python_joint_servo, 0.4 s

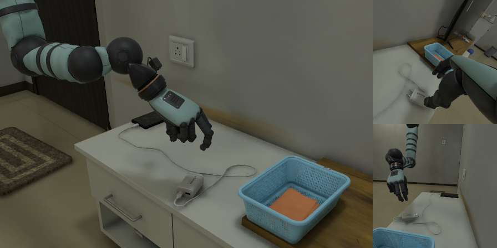R joints 88 11 94 -50 -63 38, 168 -488 145, 19 7 -98, 36 -93 0, 62, tips 15 9 125, 24 85 125, 5 86 125, -11 40 66, -27 38 59. Torso joints 9. Base. Camera -379 -1063 568, 62 66 -44, 72 -69 -2
arm.servo_j([1.536, 0.193, 1.646, -0.874, -1.095, 0.661])
arm.gripper.move(0.062)
arm.move_thumb(0.015, 0.009, 0.125)
arm.move_index(0.024, 0.085, 0.125)
arm.move_middle(0.005, 0.086, 0.125)
arm.move_ring(-0.011, 0.040, 0.066)
arm.move_little(-0.027, 0.038, 0.059)
torso.move(0.009)
base.move(0.000, 0.000, 0.000)

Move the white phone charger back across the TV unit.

finish()
